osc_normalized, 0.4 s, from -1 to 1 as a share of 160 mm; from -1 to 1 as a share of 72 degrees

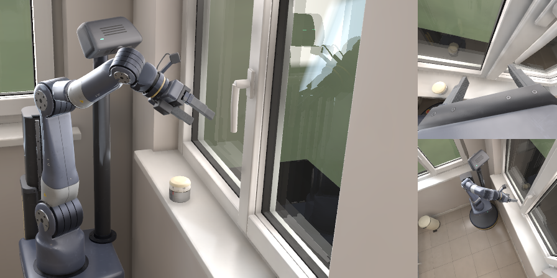R 357 313 328, 11 79 -61, 87 22 44, 93. Camera 1878 -244 952, -86 33 -39, 34 94 5

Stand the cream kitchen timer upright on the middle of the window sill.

[-0.380, -0.091, -0.274, -0.106, -0.285, 0.285, -0.68]
